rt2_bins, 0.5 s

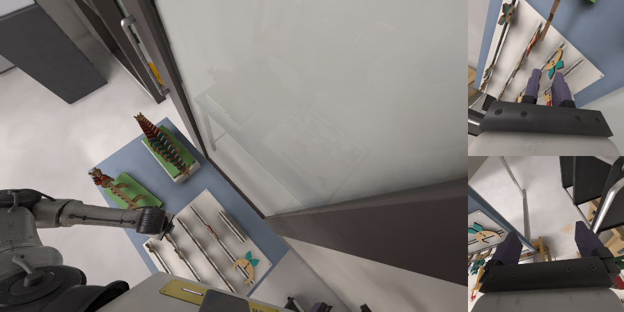R -23 -370 184, -30 7 -95, -62 -77 14, 94. L 136 280 182, -12 8 -99, 98 -12 -13, 24. Camera 215 13 921, 36 9 -93, 24 -97 0

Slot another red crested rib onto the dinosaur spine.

0 128 128 128 128 128 128 0 106 53 107 120 139 60 190
